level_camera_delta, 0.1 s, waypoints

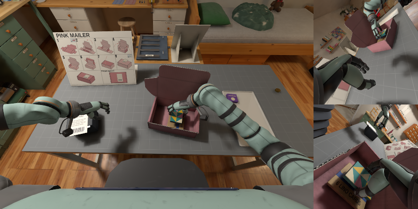R 105 568 309, 0 100 0, -97 0 23, 53, tips 13 8 104, 18 73 105, 3 74 105. L -239 499 270, 14 98 11, -75 17 -63, 30, tips 13 -18 105, 18 -60 105, 4 -60 105. Base. Head 0 55. Camera 625, 0 84 54, 100 0 0

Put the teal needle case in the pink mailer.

R500522500500500500486t501514499i500491500m500496500 L500500500500500500501t500501500i500500500m500500500 B500500500 E498500
